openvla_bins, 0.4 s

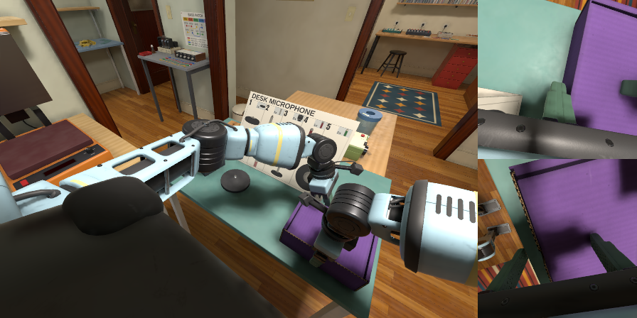R 221 225 493, 9 65 76, 60 -64 47, 95. L 287 146 595, 34 85 40, -60 52 -61, 0. Base. Head 37 42. Camera 1380, 0 -74 -67

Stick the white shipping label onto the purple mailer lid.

134 94 96 131 123 131 165 108 79 108 131 130 130 35 128 128 128 128 128
